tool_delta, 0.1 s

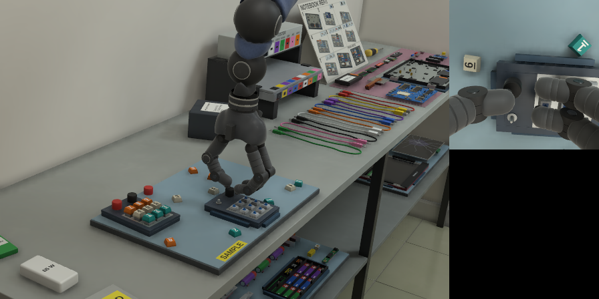R 64 599 1297, -2 100 0, 86 2 -52, 17, tips 0 -20 159, 15 19 160, -15 18 160. Base. Camera 654, 3 37 93, 100 -7 0

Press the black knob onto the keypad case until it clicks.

R503506508500500500499t500500500i500500500m500499500 B500500500
